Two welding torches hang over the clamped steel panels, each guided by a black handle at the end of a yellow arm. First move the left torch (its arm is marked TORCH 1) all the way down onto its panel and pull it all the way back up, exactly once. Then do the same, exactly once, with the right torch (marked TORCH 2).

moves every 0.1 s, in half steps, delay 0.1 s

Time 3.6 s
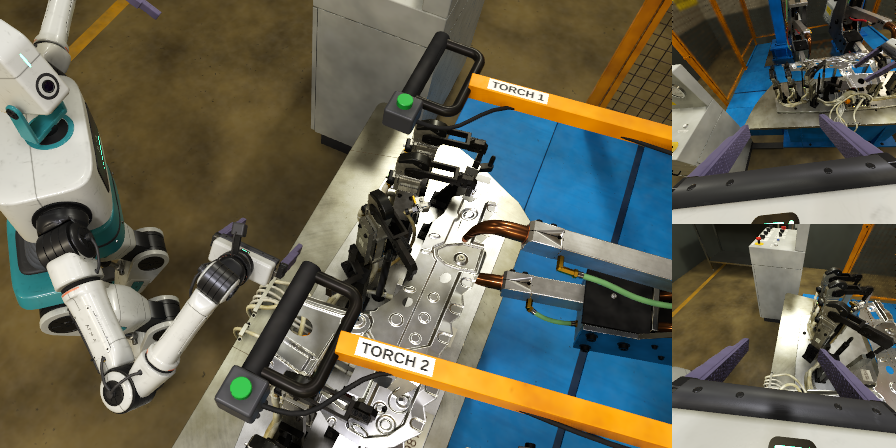C559 R477799416529563572591506458128e412805332 L417743541577560478469505405128e341766587

hold
R500496500 L500496500
R500484500e500484500 L500484500e500484500
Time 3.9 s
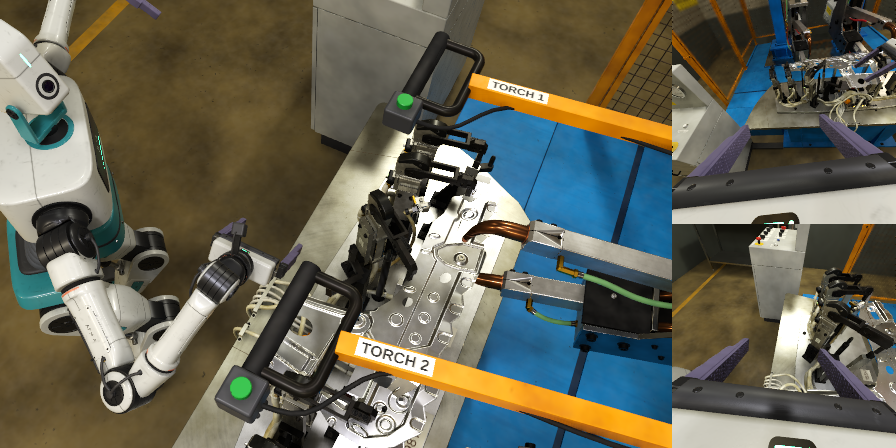C559 R477799416529563572591506458128e412805332 L417742541577560478469505405128e341766587

R500468500e500468500 L500468500e498468501
R500454500e500456500 L500454500e502456499
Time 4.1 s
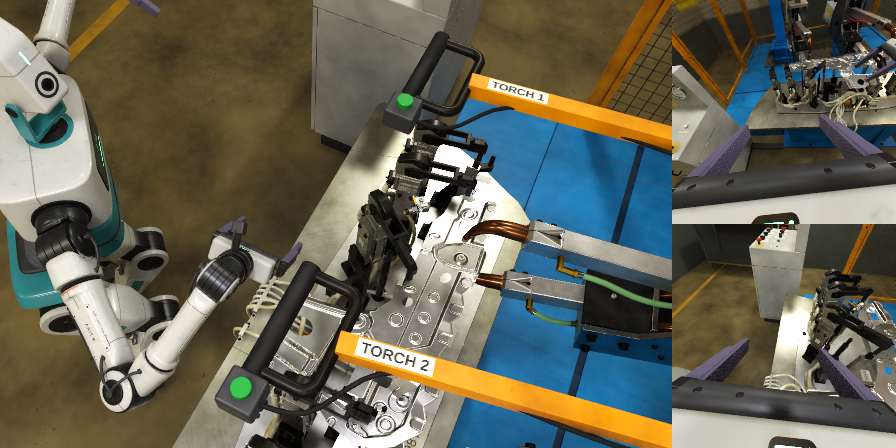C559 R477797416529563572591506458128e412804332 L417740541577560478469505405128e341765586

R500450500e502450499 L500450500e505452498
R500452500e502452499 L500452500e505454498
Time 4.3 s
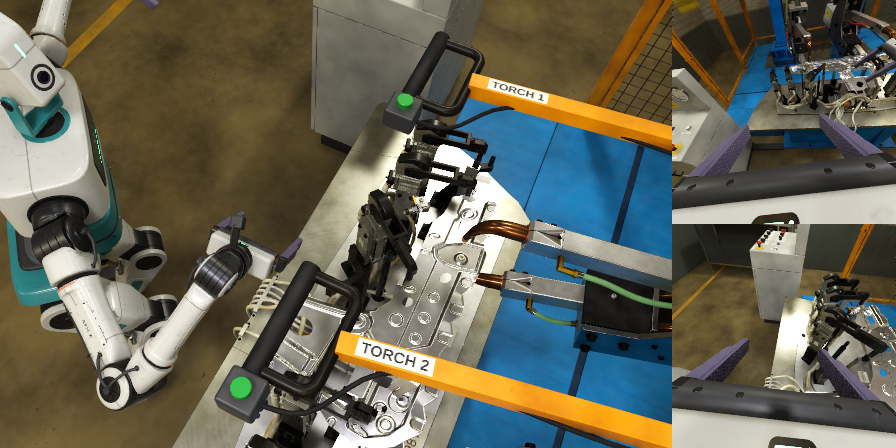C559 R477791416529563572591506458128e412799332 L417734541577560478469505405128e341760586

R500458500e500458500 L500460500e502460499
R500460500e500460500 L500460500e500460500
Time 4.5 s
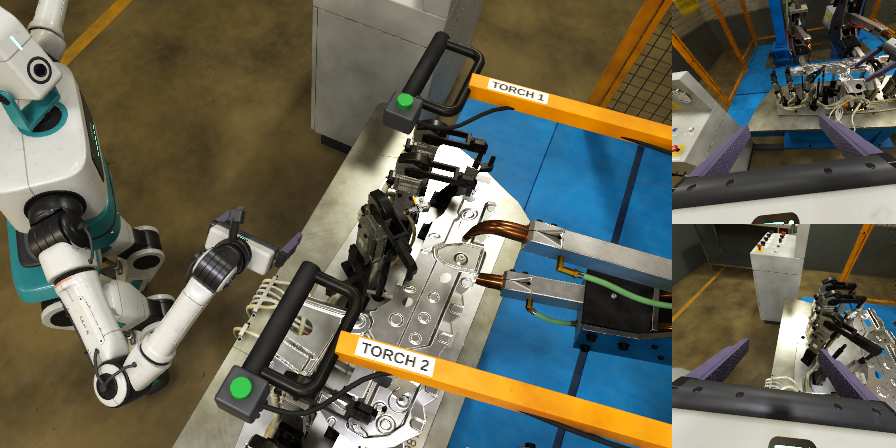C559 R477786416529563572591506458128e412793332 L417729541577560478469505405128e342755586

R500462500e500462500 L500460500e498460501
R500462500e500462500 L500462500e498460501
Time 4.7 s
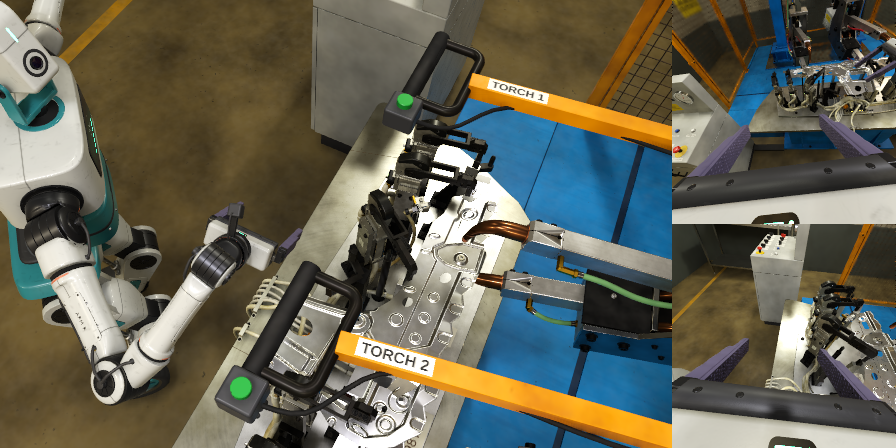C559 R477782416529563572591506458128e412789332 L417725541577560478469505405128e342750586

R500462500e500462500 L500462500e498462501
R500470500e498468501 L500470500e495468502
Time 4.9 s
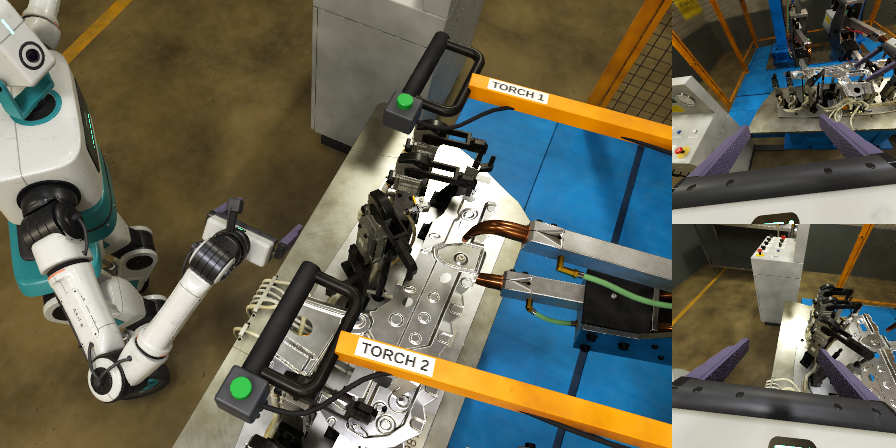C559 R477777416529563572591506458128e412785332 L417721541577560478469505405128e342746586

R500484500e496482502 L500484500e493480503
hold
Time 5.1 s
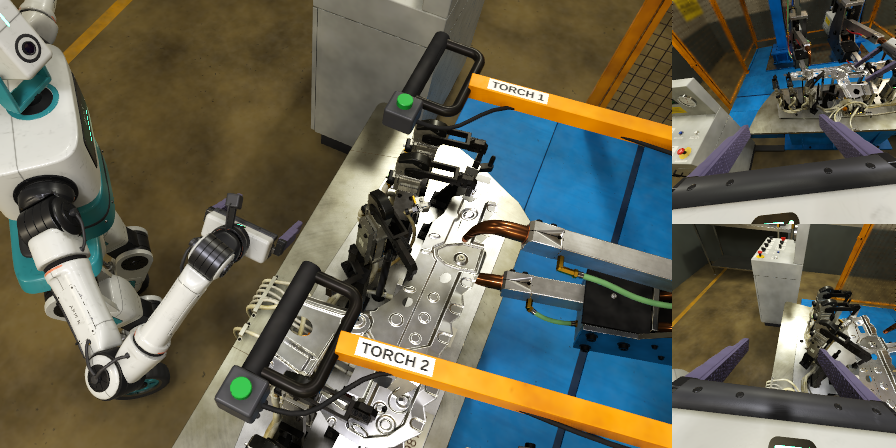C559 R477775416529563572591506458128e412781332 L417718541577560478469505405128e342742586

hold
hold
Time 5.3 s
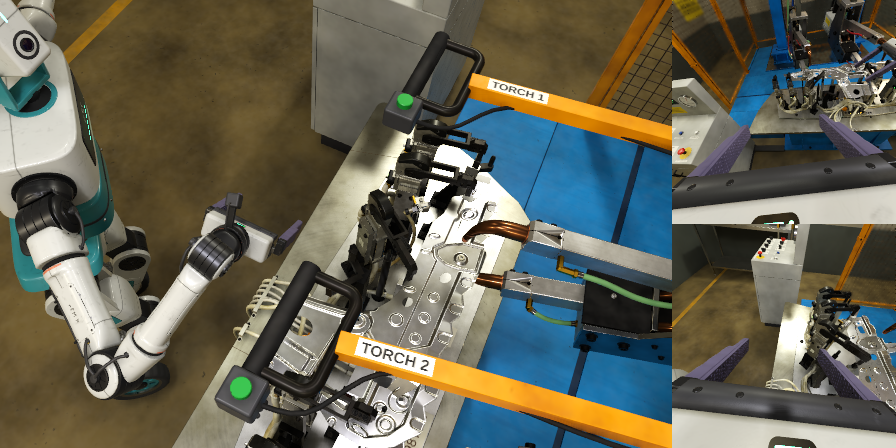C559 R477775416529563572591506458128e411780332 L417718541577560478469505405128e341741587

hold
R508488503494502492460
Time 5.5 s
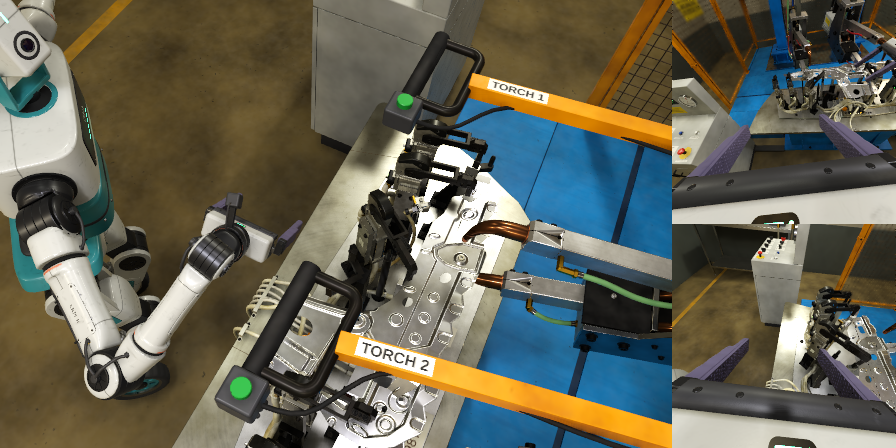C559 R477775416529563572591506458128e412780332 L417718541577560478469505405128e341741587

R515476509487504486460
R521462513483506481460e522452499
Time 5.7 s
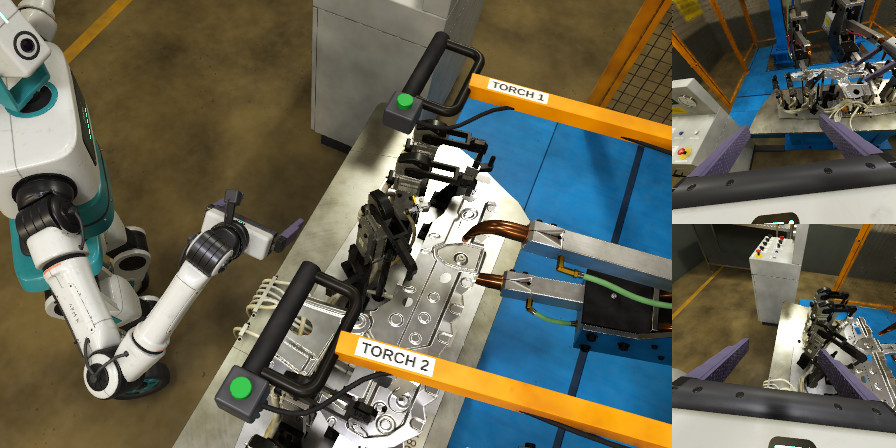C559 R478773416532564570590501457128e412779332 L417718541577560478469505405128e341741587

R525454513482506479500e540468517
R529446516481506478461e560486537
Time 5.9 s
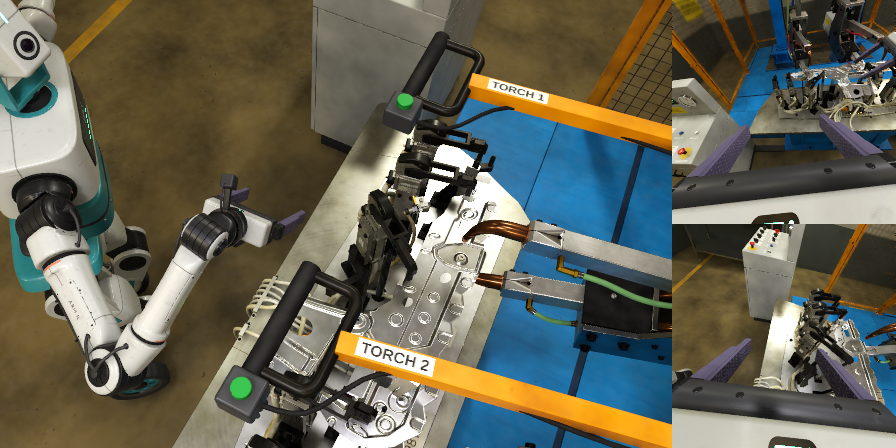C559 R481769418538566564589492455109e414773332 L417718541577560478469505405128e341741587

R533438521481506476500
R536432523481506476500
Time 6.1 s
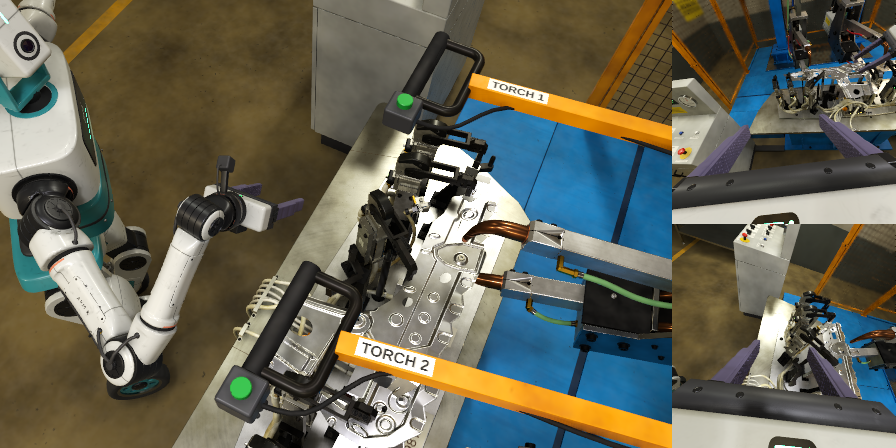C559 R484763419545567559587481455082e421771336 L417718541577560478469505405128e341741587

R538428523480508474500
R538428523477508473500
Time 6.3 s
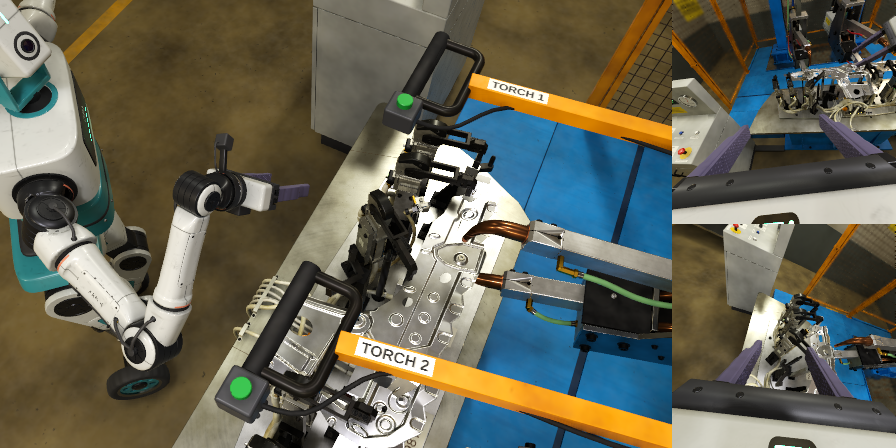C559 R488755422553567552584470454080e429769342 L417718541577560479470505405128e341741587

R538428523477508473500
R536428523479508472500
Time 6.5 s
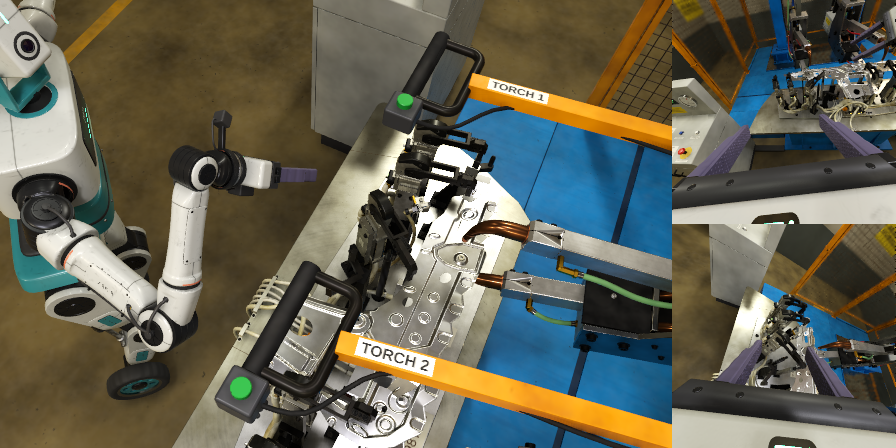C559 R492747424561566544579457455080e436764350 L417718541577560479470505405128e341741587

R538428523479508472500e531446550
R538426523477508473500e521438543
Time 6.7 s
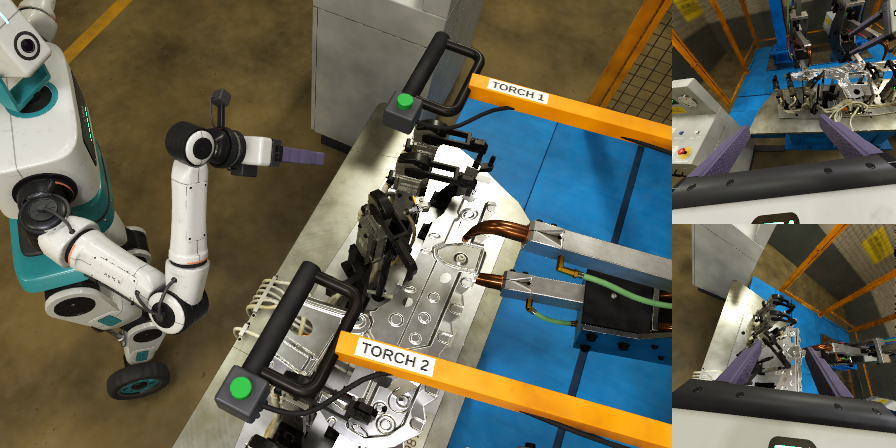C559 R496740427569562537572446457080e441759356 L417718541577560479470505405128e341741587

R538426523477508473500e511432535
R540428522477508473500
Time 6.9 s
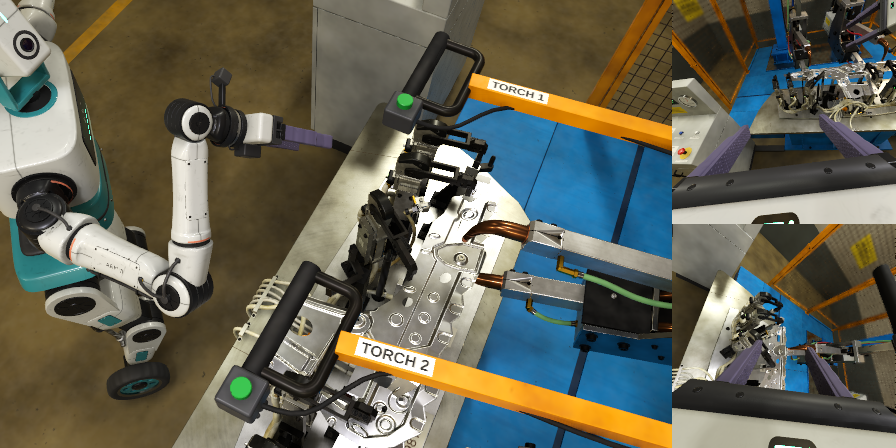C559 R501731429576558529565435460080e443752361 L417718541577560478469505405128e341741587

R540426522480506474500
R540428522480506474500
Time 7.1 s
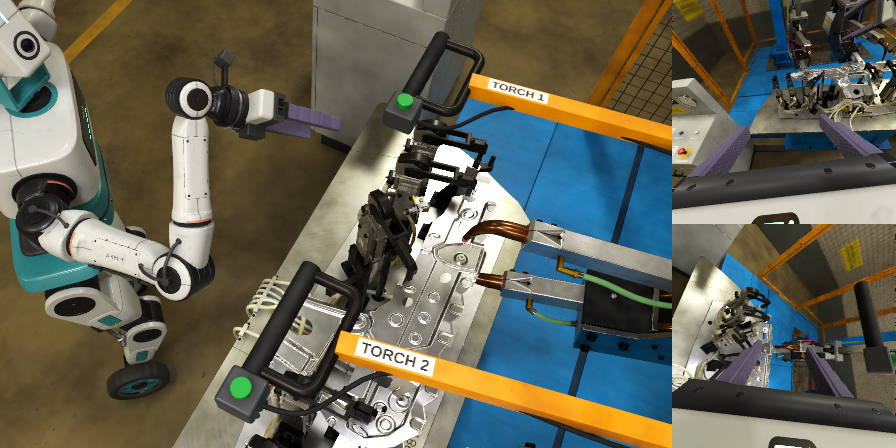C559 R505723432582553522557426465080e444745366 L417718541577560478469505405128e341741587

R540428522479508472500
R541428524477508473500
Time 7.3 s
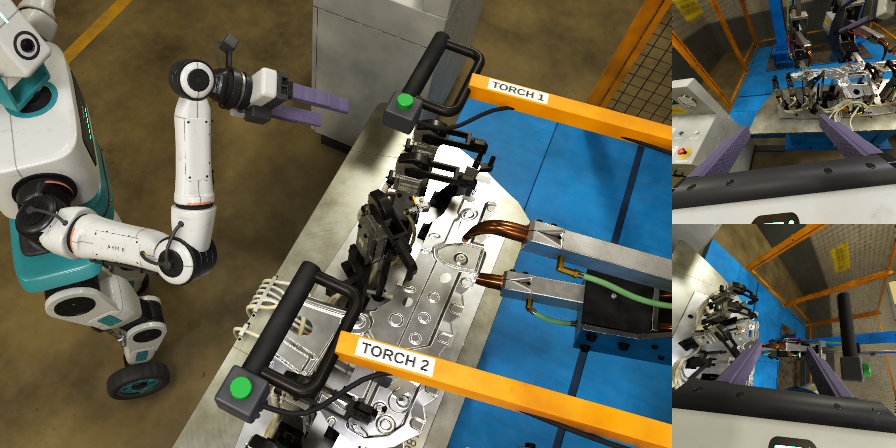C559 R510715434587546516549418470080e445740371 L417718541577560478469505405128e341741587

R543428523477506473500
R545430522477506473500
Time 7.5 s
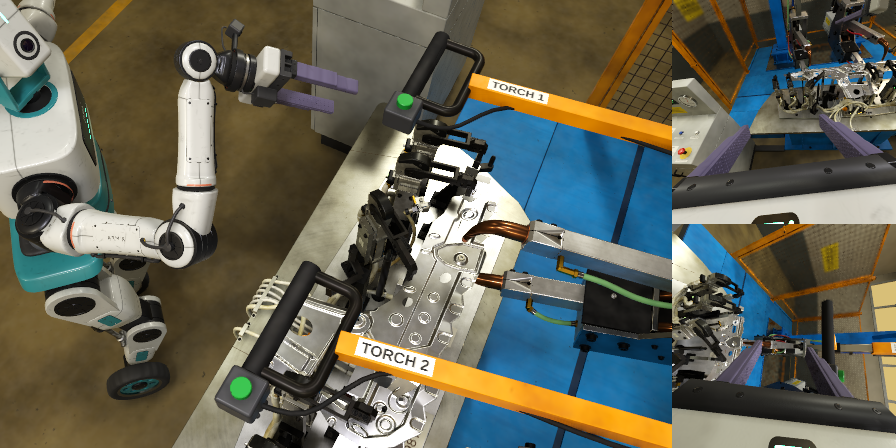C559 R514707437592538510540411476080e446735376 L417718541577560478470505405128e341741587

R544434520479506472500
R538442518480506474500
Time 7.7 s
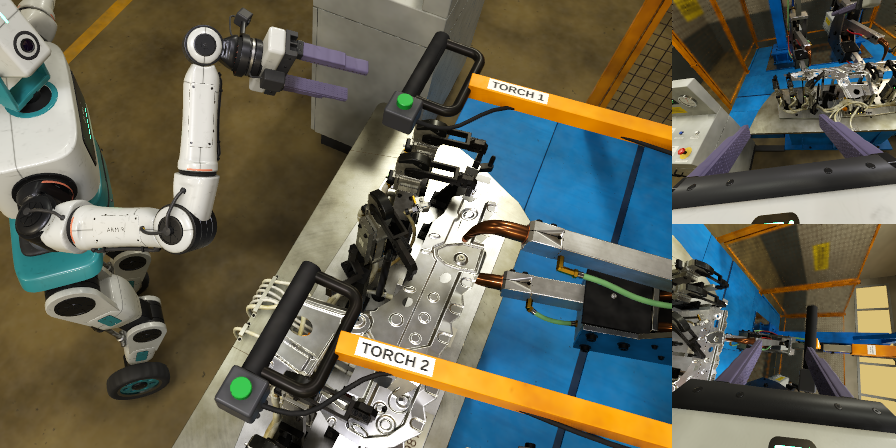C559 R519700439595530504530406483080e445731381 L417718541577560478470505405128e341741587

R528456514481506478500
R517474508488504483500
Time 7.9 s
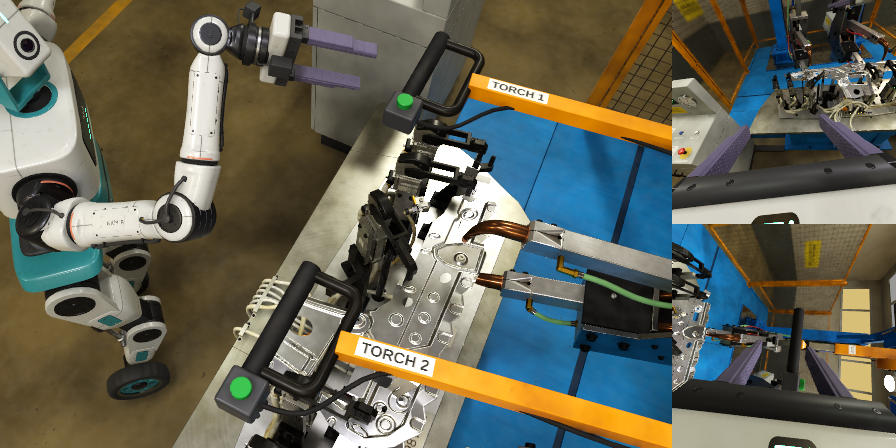C559 R523694441598521500521403490080e445729384 L417718541577560478469505405128e341741587

R508488503
R502498499499500498500
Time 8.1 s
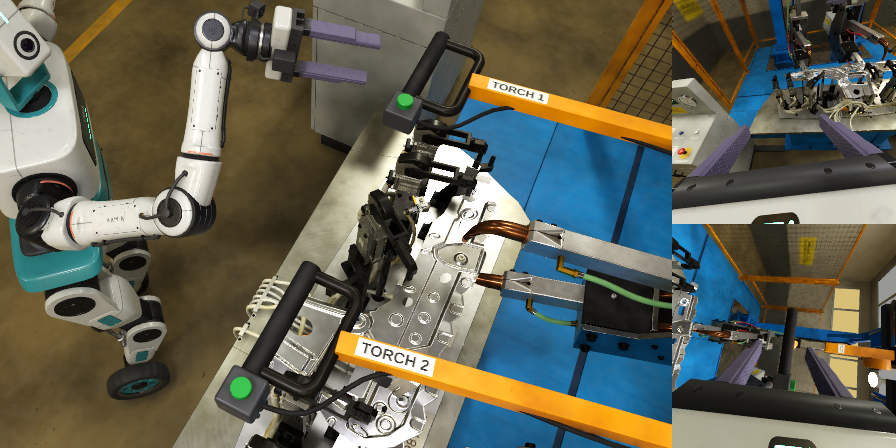C559 R524691442599516498516402493080e445728386 L417718541577560478469505405128e341741587

R500500500
hold
R516502497
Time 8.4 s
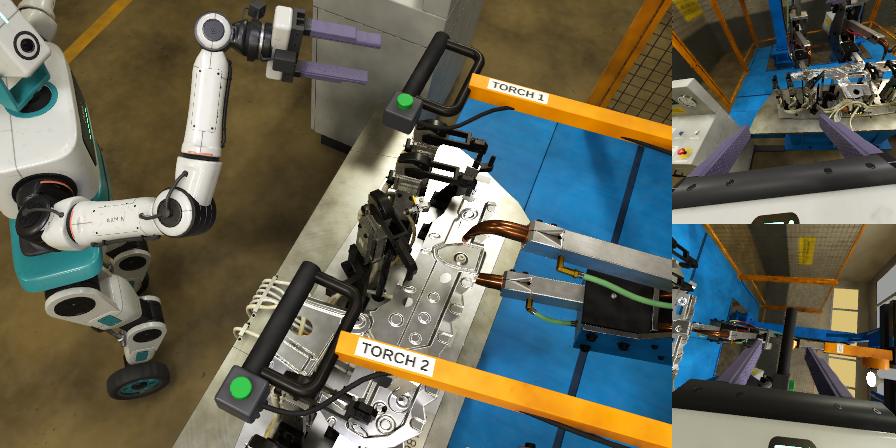C559 R525691442599516498516401494080e445728386 L417718541577560478469505405128e341741587

R548504490
R577508486500500500493
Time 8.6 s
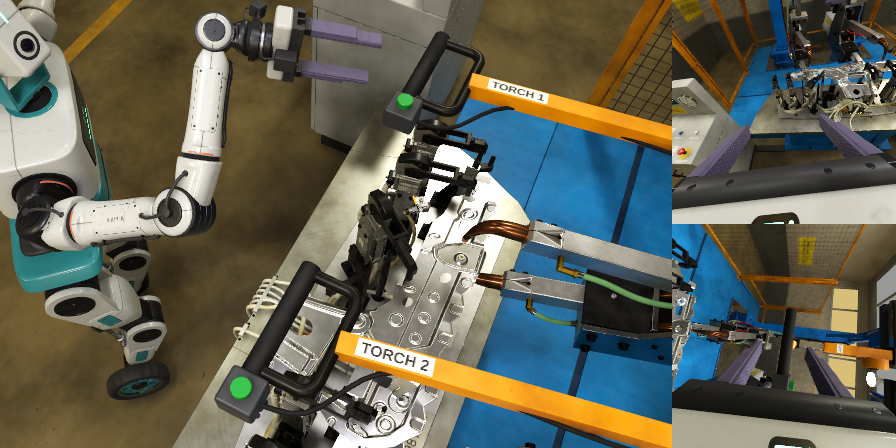C559 R526691441599516498516401493080e445728386 L417718541577560478469505405128e341741587

R593510488
R592510490499500498486e500494520
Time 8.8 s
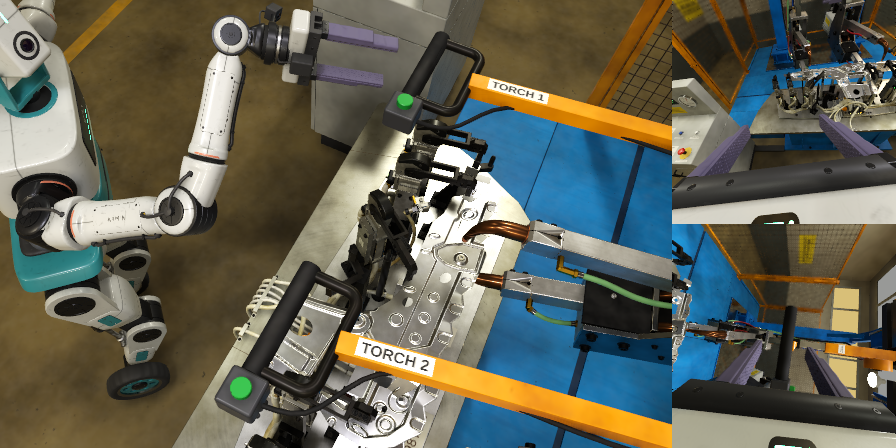C559 R534692440599516498516402493080e446729388 L417718541577560478469505405128e341741587

R576510495
R555506496502498499484
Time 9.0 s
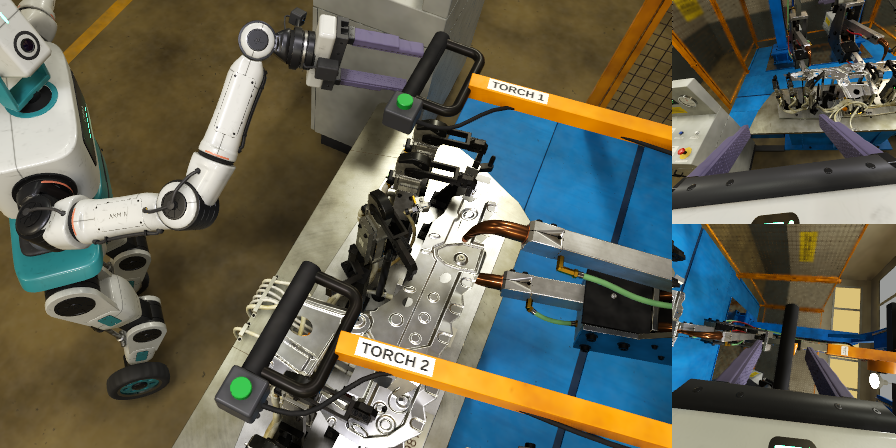C559 R545693439599516497516401494076e446728390 L417718541577560478469505405128e341741587

R534504498
R519502498499500498460
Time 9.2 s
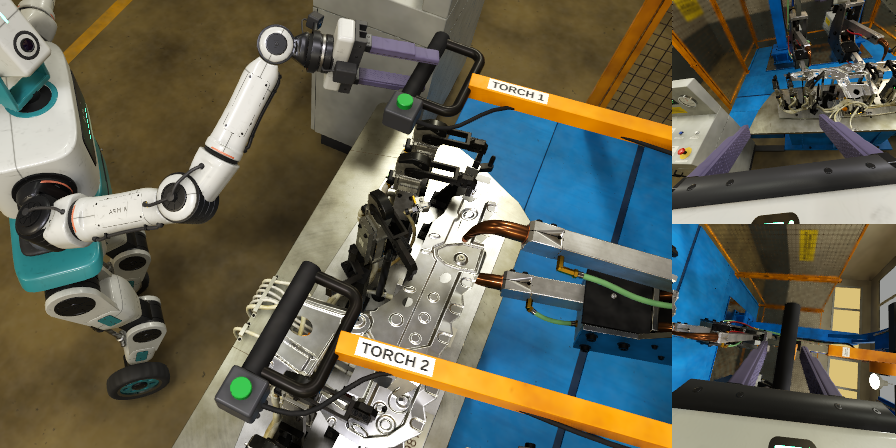C559 R551694438599516498516402493060e446728393 L417718541577560478469505405128e341741587

R507502501499500498460
R503502501500500500461
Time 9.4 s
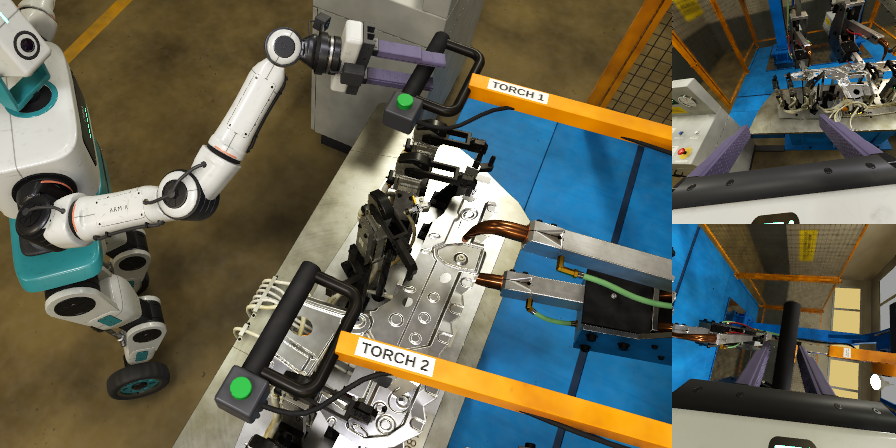C559 R553694438599516498516401493039e446728394 L417718541577560478469505405128e341741587

hold
hold
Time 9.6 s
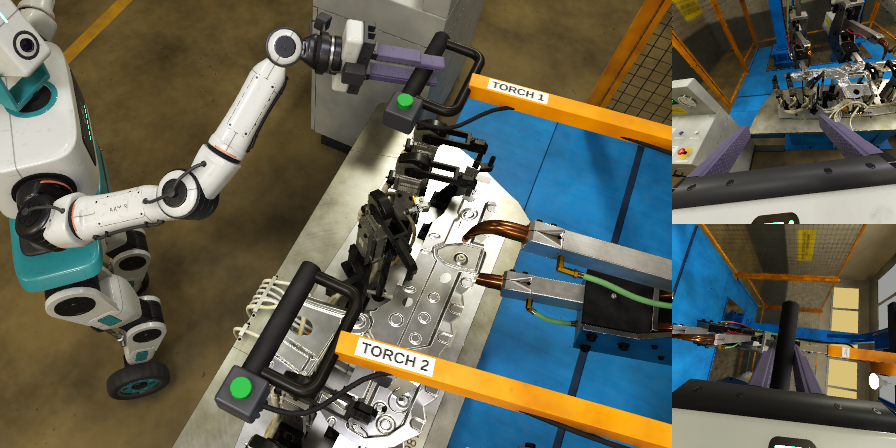C559 R553694438599515498515401493029e446728394 L417718541577560478469505405128e341741587

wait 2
R501514502
R501518502
R499522503
R499526503
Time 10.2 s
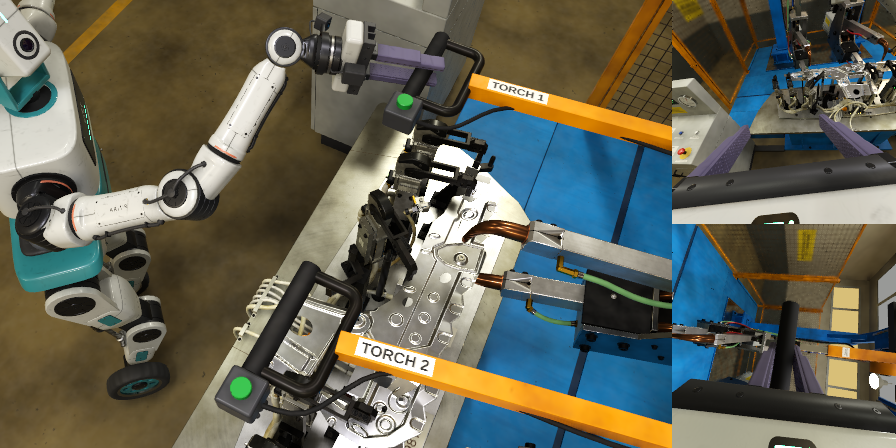C559 R553694438599515498515401493029e446728394 L417718541577560478469505405128e341741587

R497530503
R497530503
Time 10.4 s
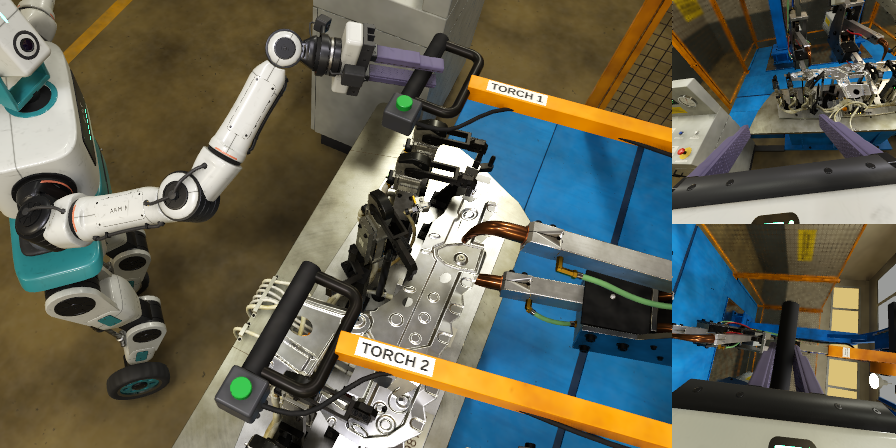C559 R553695438599515498515401493029e446728394 L417718541577560478469505405128e341741587

R497528503
R497526503
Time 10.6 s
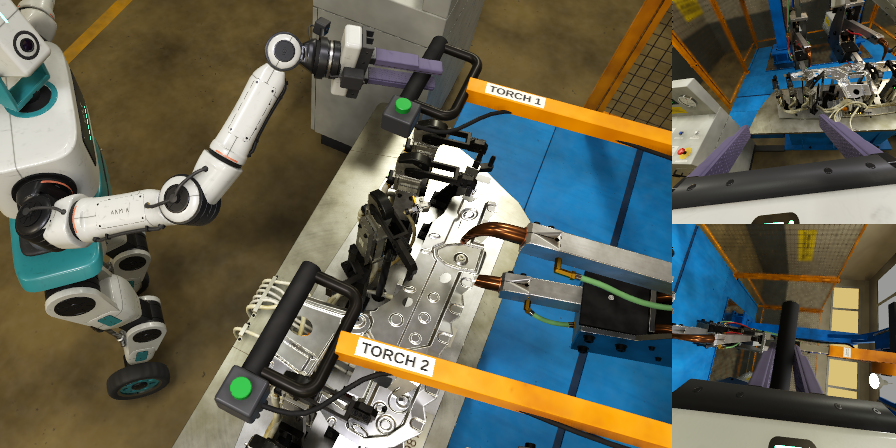C559 R553697438599515498515401493029e446729393 L417718541577560478469505405128e341741587

R497524503
R497522503
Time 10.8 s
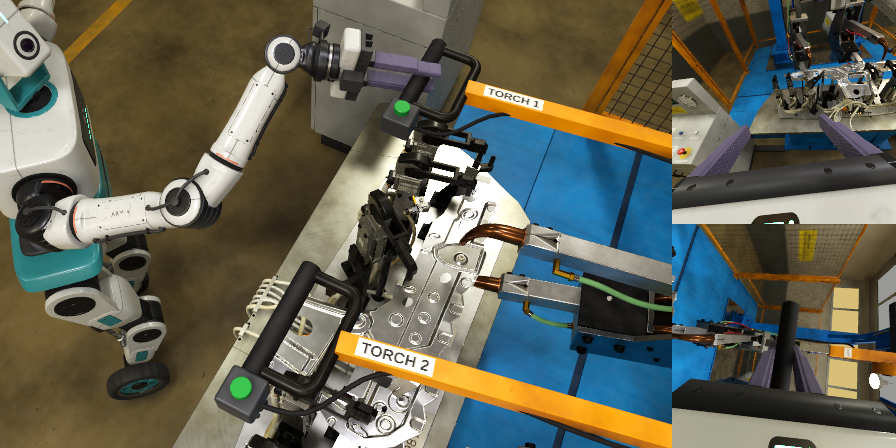C559 R553698438599515498515401493029e447730392 L417718541577560478469505405128e341741587

R497522503
R495522504
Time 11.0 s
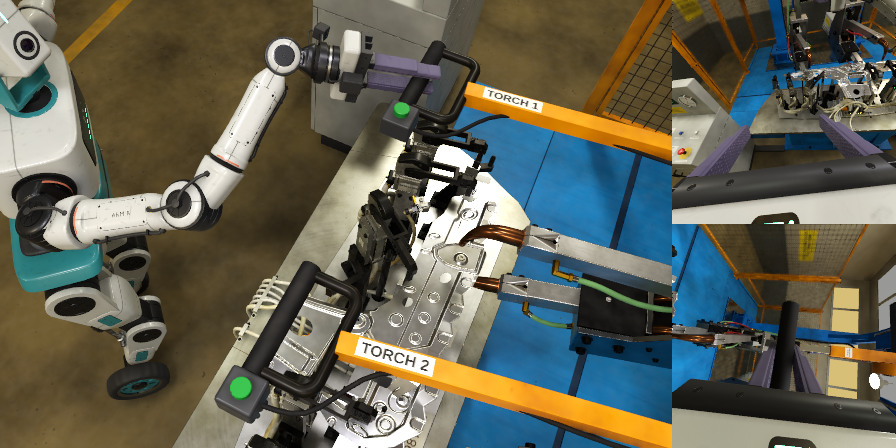C559 R553699438599515498515401493029e447731391 L417718541577560478469505405128e341741587

R495524504
R495524504
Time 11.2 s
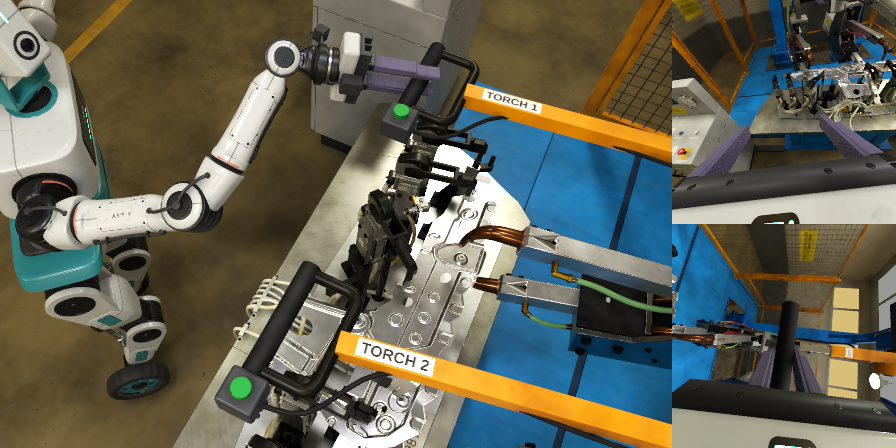C559 R553700438599515498515401493029e447732390 L417718541577560478469505405128e341741587

R495526504
R497526503
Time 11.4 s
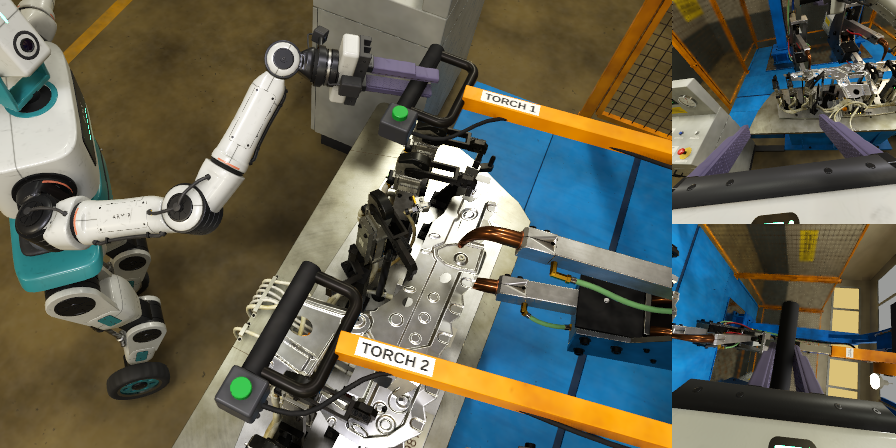C559 R552701439599515498515401493029e447732390 L417718541577560478469505405128e341741587

R497526503
R499526503
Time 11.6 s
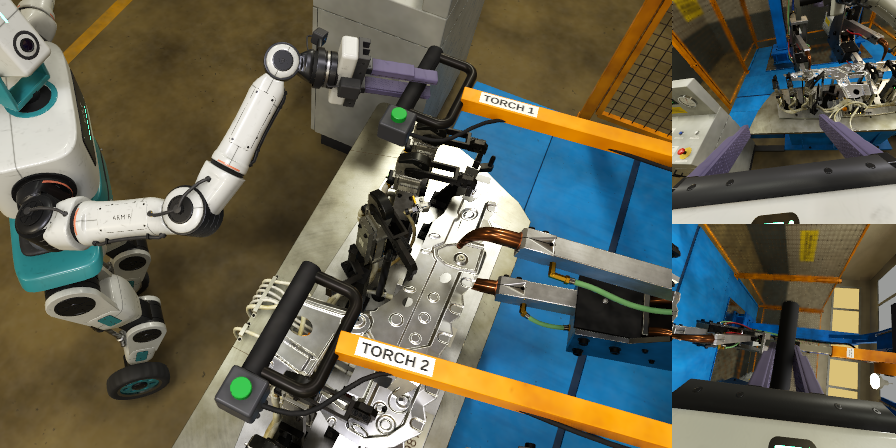C559 R552703439599515498514401493029e448733389 L417718541577560478469505405128e341741587

R499526503
R501526502
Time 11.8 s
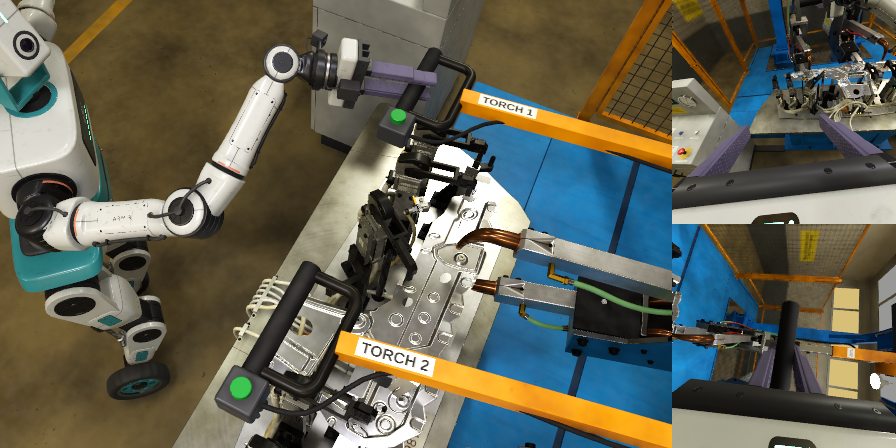C559 R552704439599515498514401493029e448734389 L417718541577560478469505405128e341741587

R501526502
R501526502
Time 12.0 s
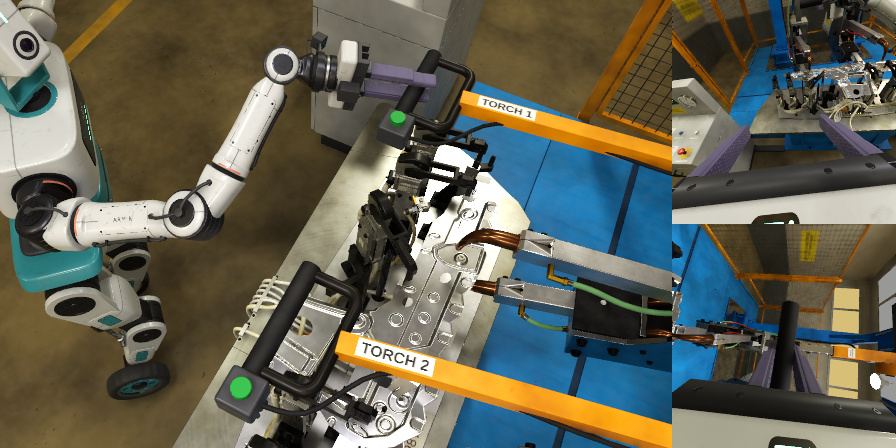C559 R552705439599515498514401493029e448735388 L417717541577560478469505405128e341741587

R501528502
R501528502
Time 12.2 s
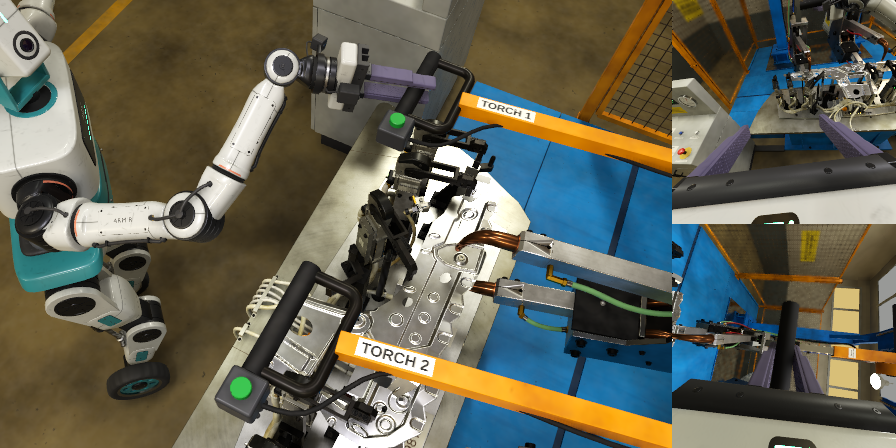C559 R552706439599515498514401493029e448735388 L417717541577560478469505405128e341741587

R501530502
R501530502
